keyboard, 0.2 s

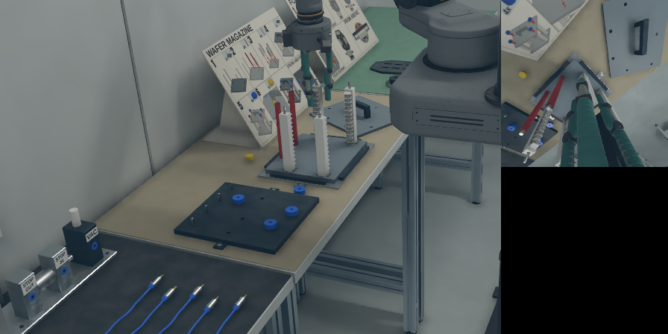R 94 712 1790, 0 100 1, 48 -1 88, 46. Base. Camera 841, -5 45 89, 99 10 0

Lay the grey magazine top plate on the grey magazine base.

> r31
